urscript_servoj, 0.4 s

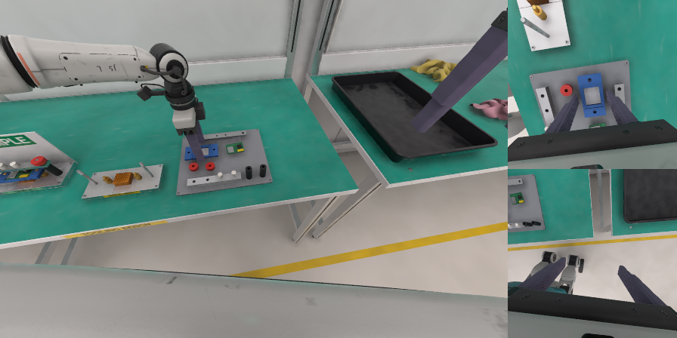R joints 135 61 -100 107 -59 111 -129, 360 -300 285, 0 0 -100, 0 -100 0, 128. L joints 103 36 -113 87 -79 76 -30, 519 206 29, 0 0 -100, 97 22 0, 68. Torso joints 290. Base. Camera 143 4 444, 59 4 -81, 6 -100 0
servoj([2.3544, 1.0598, -1.7386, 1.8732, -1.0355, 1.9429, -2.2579]) # right
rq_move(0) # right
servoj([1.7913, 0.6247, -1.9681, 1.5144, -1.3714, 1.3177, -0.5174]) # left
rq_move(119) # left
set_torso([0.290])
set_base([0.000, 0.000, 0.0000])

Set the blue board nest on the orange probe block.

servoj([1.7748, 0.6227, -1.9727, 1.5117, -1.3825, 1.3027, -0.5161]) # left
rq_move(153) # left
set_base([0.000, 0.000, -0.0003])
